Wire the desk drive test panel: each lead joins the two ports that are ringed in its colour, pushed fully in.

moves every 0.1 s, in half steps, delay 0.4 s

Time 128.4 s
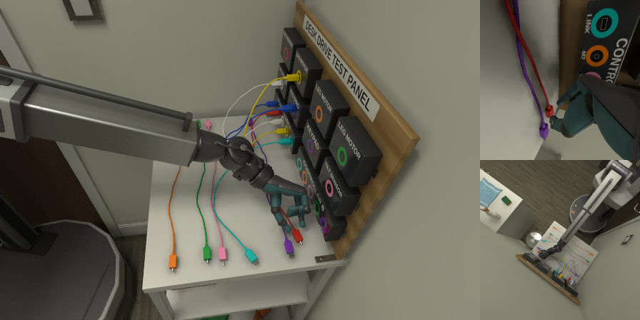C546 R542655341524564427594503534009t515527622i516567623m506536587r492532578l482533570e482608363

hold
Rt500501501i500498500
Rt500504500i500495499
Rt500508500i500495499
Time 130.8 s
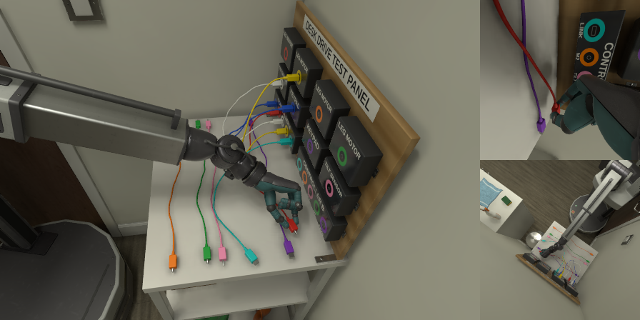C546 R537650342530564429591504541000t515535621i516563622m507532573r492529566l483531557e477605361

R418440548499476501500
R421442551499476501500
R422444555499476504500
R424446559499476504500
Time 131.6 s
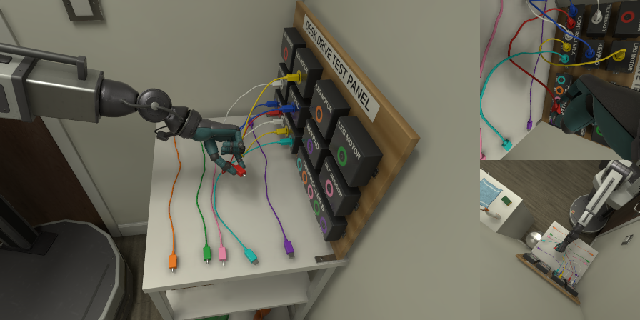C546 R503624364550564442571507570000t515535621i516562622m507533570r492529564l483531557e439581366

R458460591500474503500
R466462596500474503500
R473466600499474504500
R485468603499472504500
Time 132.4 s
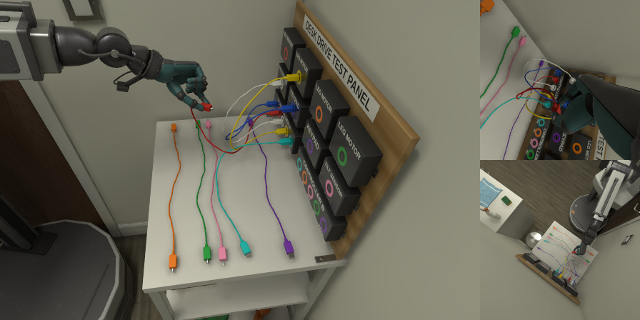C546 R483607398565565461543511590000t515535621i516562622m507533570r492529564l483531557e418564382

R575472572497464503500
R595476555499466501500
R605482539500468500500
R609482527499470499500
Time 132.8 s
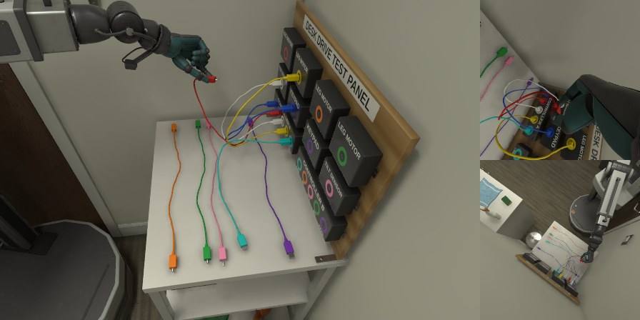C546 R484600420571565474522513597000t515535621i516562622m507533570r492529564l483531557e423558394

R606484521497474500500
R595488518497478500500
R579490517500482500500
R561490513501486499500t501510497i502487497
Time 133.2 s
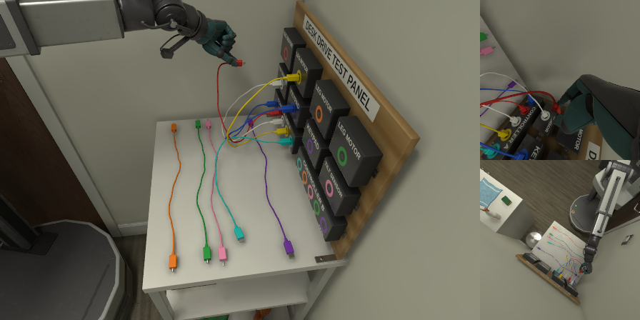C546 R505595434575566493496516599000t515535621i516562622m507533570r492529564l483531557e445553399

R545492508500488500500
R524496504
R508498500t501515496i502485496
R500498497501500499500
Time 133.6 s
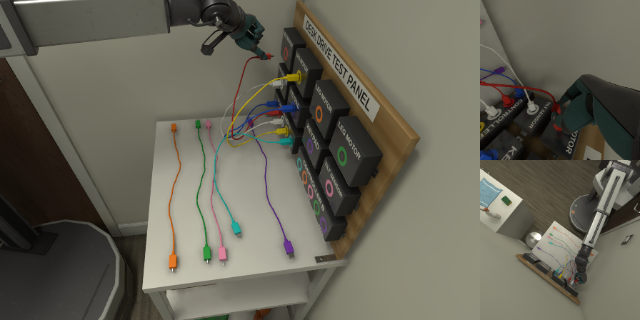C546 R523592438575566503481517597000t515535621i516562622m507533570r492529564l483531557e468551401

Rt501517494
hold
hold
Rt503516494
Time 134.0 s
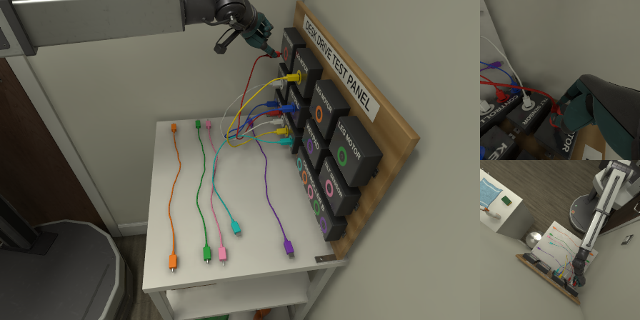C546 R528592440575566506477517596000t515534622i516561622m507533570r492529564l483531557e475550401

hold
R500500497
hold
hold
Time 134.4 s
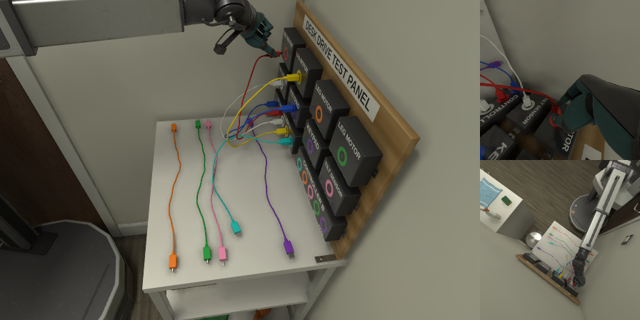C546 R528592440576565506477517596000t514534622i516561622m507533570r492529564l483531557e475550401

hold
R506500503499514501500
R511500508500528503500
R513498510500524503500
R514498506500514500500
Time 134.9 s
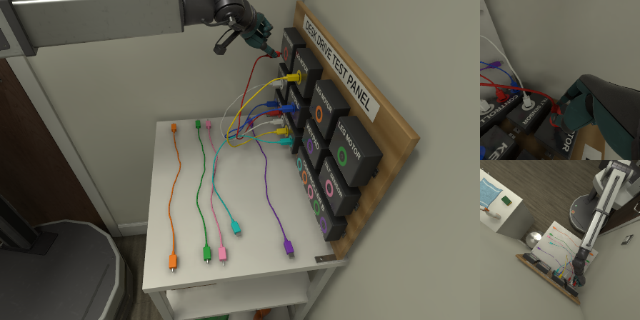C546 R527592440576565506477517596000t514534622i516561622m507533570r492529564l483531557e475550401

R510498501500506500500t504517494i502487496
hold
hold
R503500497
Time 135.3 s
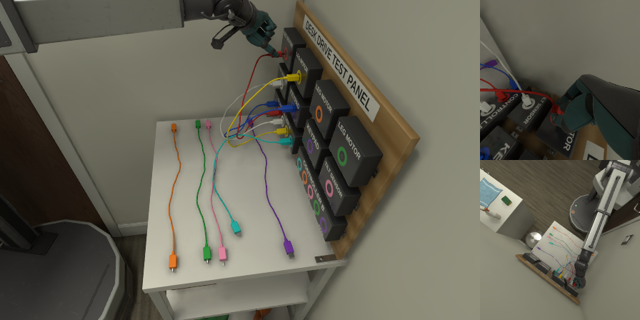C546 R529592441575567495491517598000t514534622i516561622m507533570r492529564l483531557e474550406

Rt502520492i503481494m500500501
R507500496500498500500t504531484i506469487m500500502r499501499l501500502
R510500496501496499500t506538477i508461481m500500501
R513500496t506538477l501500501
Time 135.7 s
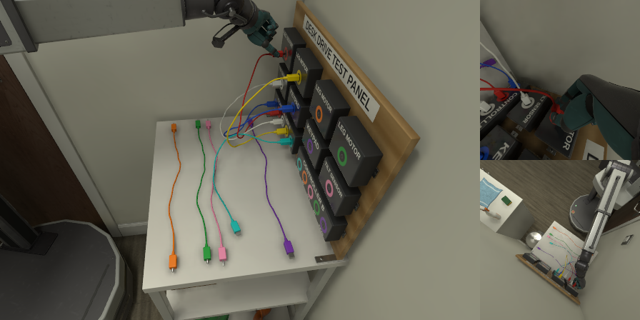C546 R530592441574566494492517598000t516535622i516562622m507533570r492529564l483531557e475550407

R516502496i508461480m500500499r500500498
R518502496t504536479i508461481
R520502494t503534481i508462482
R521502493t502532482i507463483
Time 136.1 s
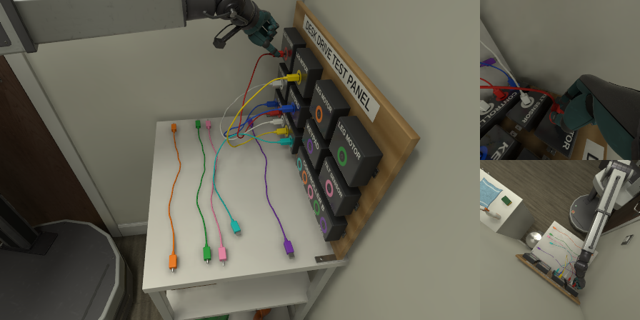C546 R531592441575566496491517598000t516536622i516561622m507533571r492529565l483531557e475550406

R524504493t501531484i507465484
Rt502532482i506466485m500500499
Ri506467486
Ri506465485
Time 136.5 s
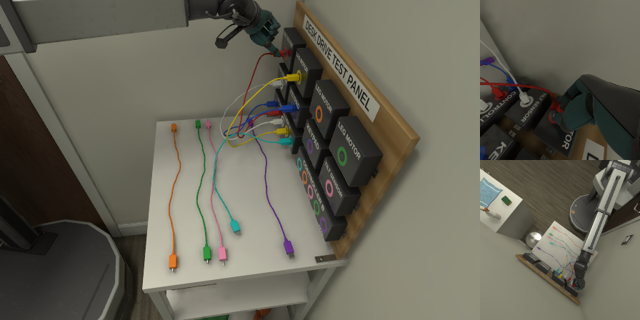C546 R532591441575566496490517598000t518537621i516562622m507533571r492529564l483531557e477550406

Rt502535479i507461482
Rt502536478i507460481
R520504491i507459480
R523502489
R523502489499502499500
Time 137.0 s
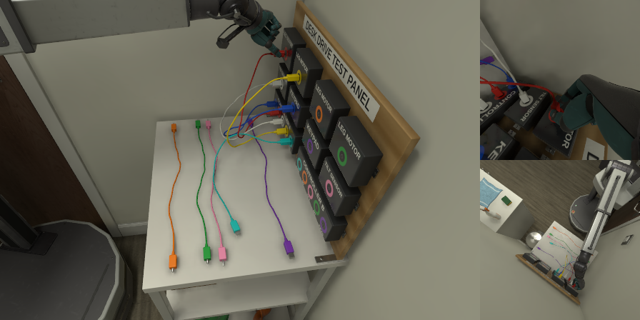C546 R532591441575566496490517598000t520538621i516563622m507533570r492529564l483531557e478550406

hold
R520504491
hold
R518504493
R513504496
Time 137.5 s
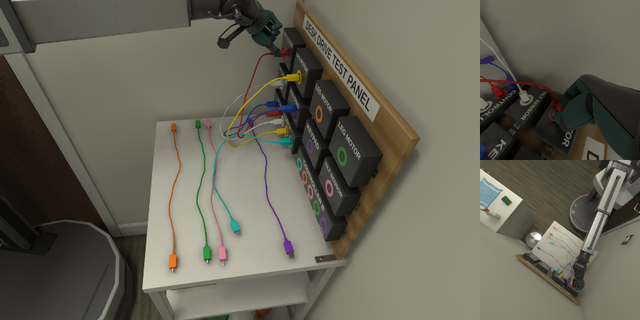C546 R533591441575567496490517598000t521540620i516565623m507533570r492529564l483531557e478550406

R507504499t500526486i505466487l501500500
R507504499t500510496i501488498r500500499l501500500
Rt500500499i500501500r500500501l500500501
R508502497t500500499r500500501l500500501
Rt500500499i500501500r499500500
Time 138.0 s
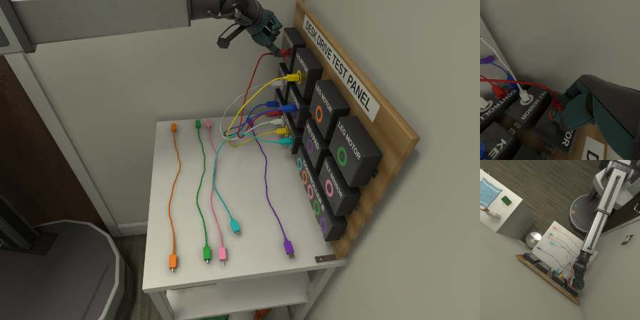C546 R533591441575566496490517598000t521541620i516565623m507533570r492529564l483531557e478550406

Ri500501500r500500499
Rt499498500i500503500
Rt499497500i500504500
Rt499497500
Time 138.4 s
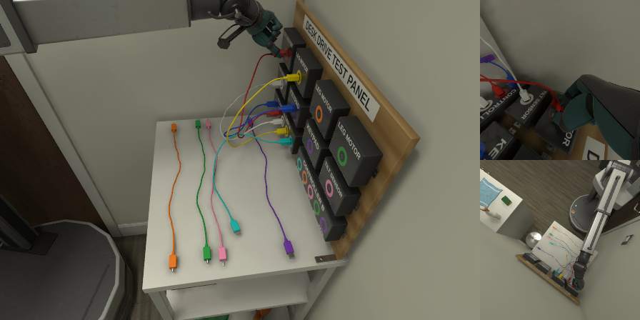C546 R533592441575566495491517598000t521538620i516567623m507533570r492529565l483531557e478550406

Rt500498500i500501500
R497500497t498495501i500498500m500500505r500500503l500499504
R487498496t497494501m500500507r499501507l500500505
R476498493t496494502i499497500m499502511r499501505l500501509
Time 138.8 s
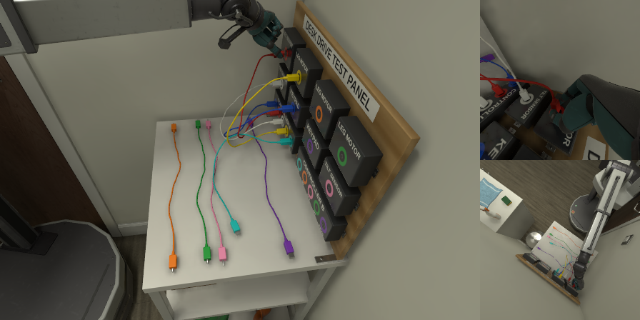C546 R534592441575566495491518598000t521536620i516570623m507533570r492529565l483531557e478550406

R472496489t497496501i499498500m499502507r499500503l500501507
R475496489t497498501i499498500m500501505r500501503l500501504
R486496492m500501503r500501503l500501502
Rm500501503r500501503l500501502
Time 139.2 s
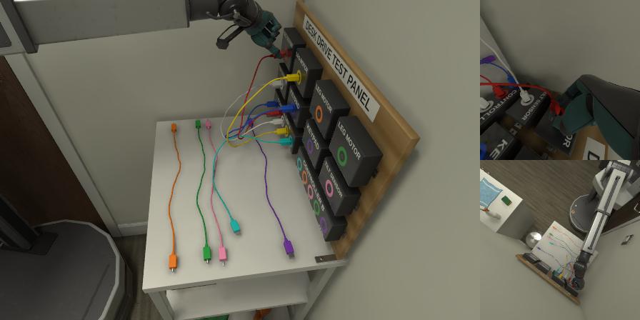C546 R532592441575566495491518598005t519531621i516569623m507533575r492529569l483531561e477550406

Rm500501503r500501503l500501502
Rm500501503l500501502
R499500496m500501503r500500502l500500503
R494502489
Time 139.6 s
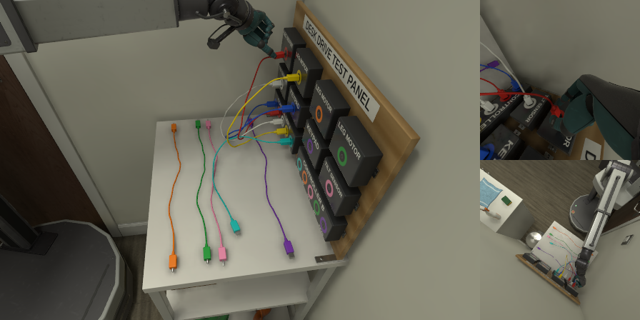C546 R527591439575566495491517598008t515528622i515568623m507534582r492530574l482531566e472549405

R491504483
R497502486
R506500494
R510500499
R511498500l500500501
R511496497
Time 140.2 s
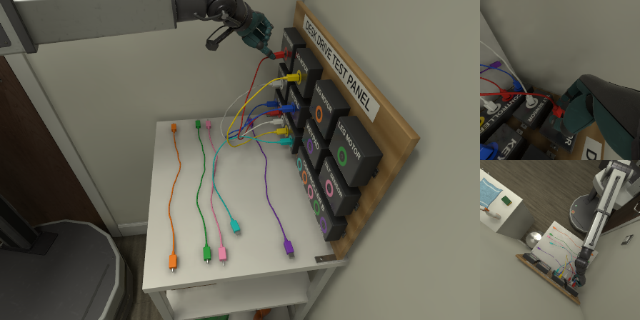C546 R527591438575566495491518598009t515528622i515568623m506536586r492531578l482532569e471550403

R516494496
Ri499502500
hold
hold
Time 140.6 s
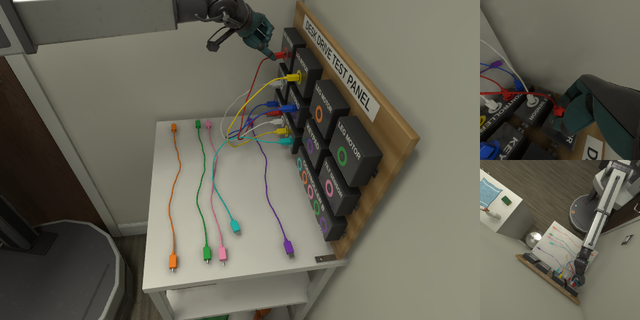C546 R527592437575566495491518598008t515528622i515567623m506536586r492531578l482532570e472550403

R516500499i498503500
R518498499i498504500
R520500497
R521504496i497505500
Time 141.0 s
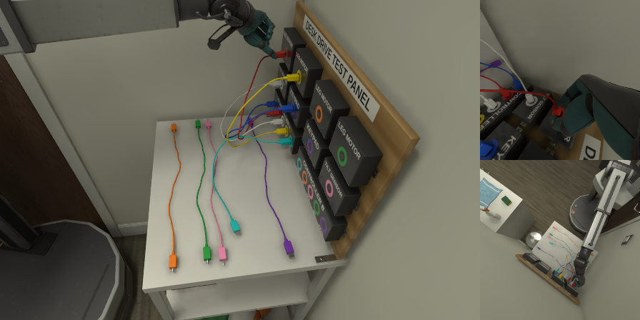C546 R528590437575566496490517598008t515528622i516565623m506536586r492531578l481532570e473549403

hold
Ri497506500
R520506494
Ri497507500
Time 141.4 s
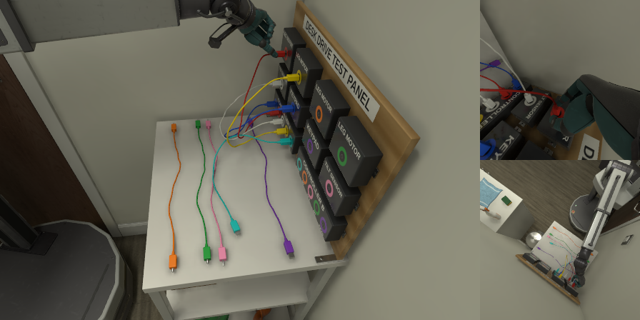C546 R528590437575566496490517598007t515528622i516565623m506536586r492531578l481532570e473548403

hold
Ri497505500
hold
Ri497503500
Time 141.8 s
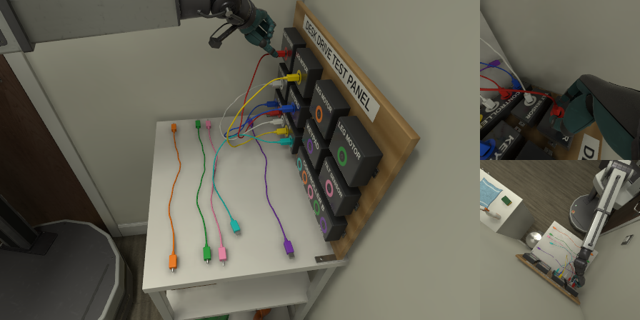C546 R528590437575566496489517598008t515528622i515566623m506536586r492531578l481532570e474548403

R508502500i498502500
R496502504
R487500507i498502500
R484498504i498502500
R483492500i500498500
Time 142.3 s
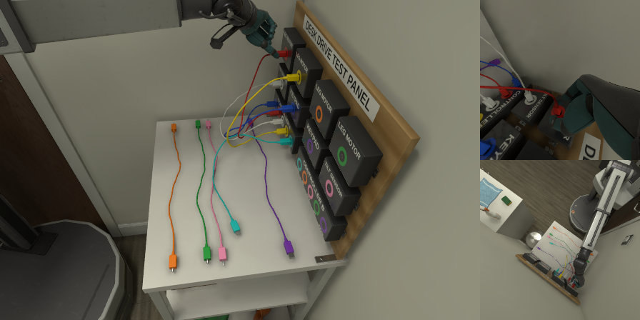C546 R529590437575566496490517598009t515528622i515569623m506536586r492531578l481532570e474549403

R479484496i500497500
R469478486500506500500t500499500
R456474462501516499500i500499500
R446478438503524497500
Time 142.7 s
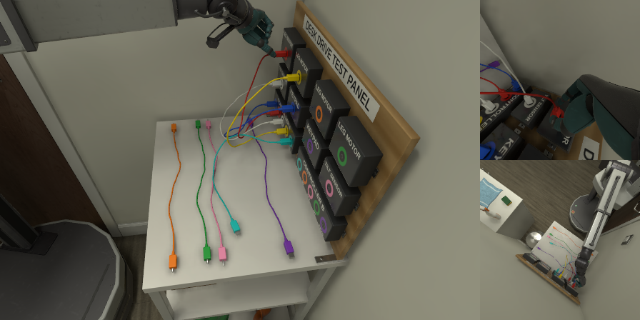C546 R526590438575566495491518598010t515528622i515571623m506536586r492531578l481532570e471548404

R441484421504530496500
R441496412504534496500
R443508410503534497500
R449520410503534497500
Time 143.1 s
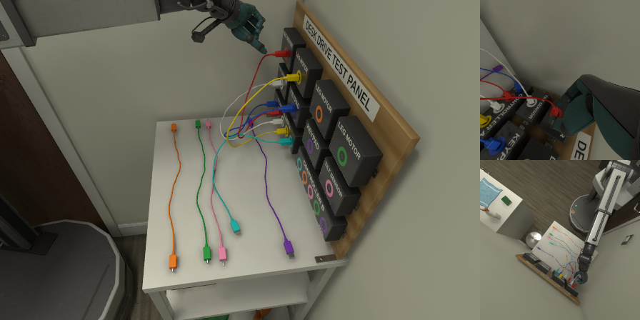C546 R519585433575565490498517599010t515527622i515568623m506536586r492531578l481532570e463545402

R455532410503534497500
R460542410503534497500
R466550410501534499500
R472556412501532499500
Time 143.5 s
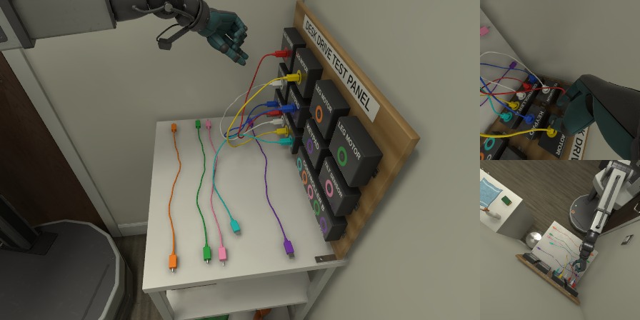C546 R506585415573564475522514597010t515527622i515568623m506536586r492531578l481532570e445546392

R479564414503532497500
R486570415503532497500
R491574421501532499500
R497580424503532500500
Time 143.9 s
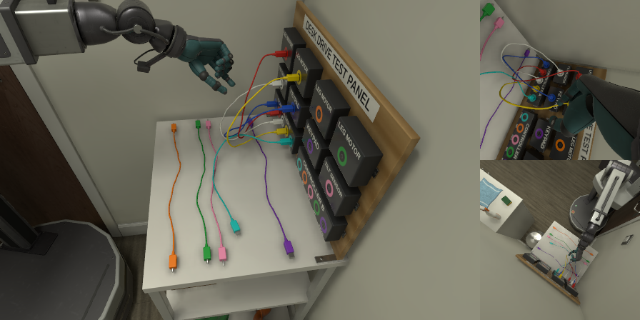C546 R497594396566563459544511589010t515527622i515568623m506536586r492531578l481532570e432553383

R506584426503530500500
R511588432503530500500
R515590436503530500500
R520594441501530499500
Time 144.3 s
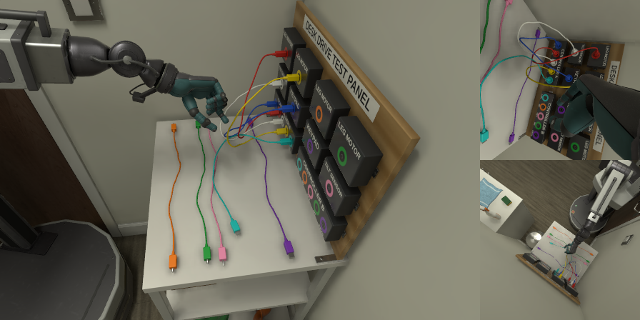C546 R494609378556563447563508577010t515527622i515568623m506536586r492531578l481532570e427565375

R523596443501530499500
R524592450503528497500
R523584458503526497500
R518574465501522499500
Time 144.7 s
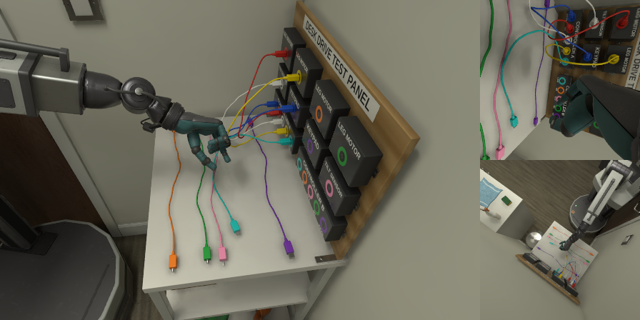C546 R495627364544564438578506562010t515527622i515568623m506536586r492531578l481532570e429580371

R516560473501518499500
R511540480500512500500
R506518489500506500500
hold
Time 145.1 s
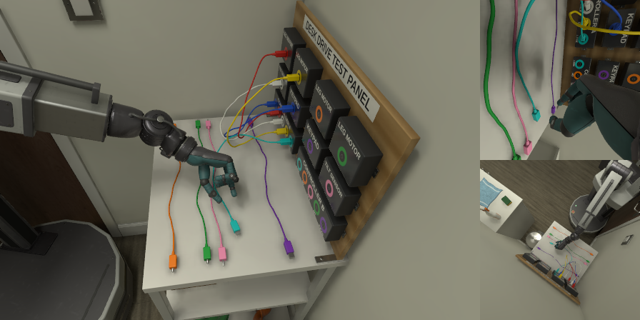C546 R499645354533565431589503545010t515527622i515568623m506536586r492531578l481532570e437597369

R501500499
hold
hold
R507504487500498500500
